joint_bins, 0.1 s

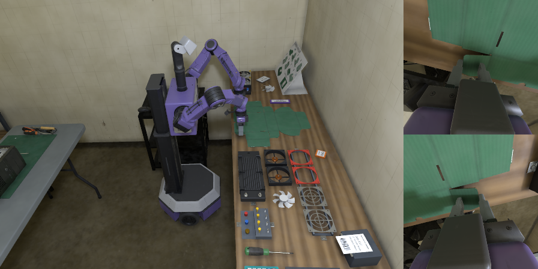R joints 141 20 42 118 -34 -71 86, 407 -118 839, -1 -14 -99, -2 -99 14, 38. L joints 142 36 38 123 -43 -78 83, 413 192 840, 1 14 -99, -2 -99 -14, 37. Torso joints 612. Base. Camera 300 -1548 1964, -8 78 -62, 100 4 -8

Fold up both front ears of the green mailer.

126 139 126 133 121 135 123 98 127 139 126 130 124 132 121 98 128 128 128 128
